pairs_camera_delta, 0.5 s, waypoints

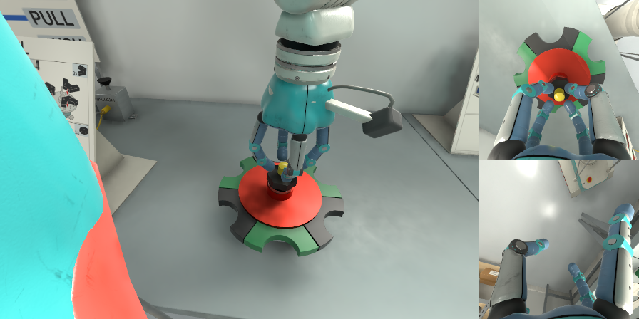R 409 313 -57, 1 75 67, 51 -58 64, 46, tips 0 -29 123, 93 0 111, 0 29 123, -96 0 109. L 65 6 303, 0 74 67, -1 67 -74, 27, tips 0 20 123, 20 0 123, 0 -20 123, -20 0 123. Base. Head 50 42. Camera 340, 0 -75 -66

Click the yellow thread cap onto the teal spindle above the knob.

R: position x=+0 y=+0 z=+0 grip=-1 thumb thumb_x=+0 thumb_y=+0 thumb_z=+0 index index_x=+3 index_y=+0 index_z=-3 middle middle_x=+0 middle_y=+0 middle_z=+0 ring ring_x=+0 ring_y=+0 ring_z=+0 | L: position x=-6 y=-33 z=-11 grip=+18 thumb thumb_x=+0 thumb_y=+11 thumb_z=+0 index index_x=+12 index_y=+0 index_z=+0 middle middle_x=+0 middle_y=-11 middle_z=+0 ring ring_x=-12 ring_y=+0 ring_z=+0 | base forward=+0 left=+0 turn_left=+0.0
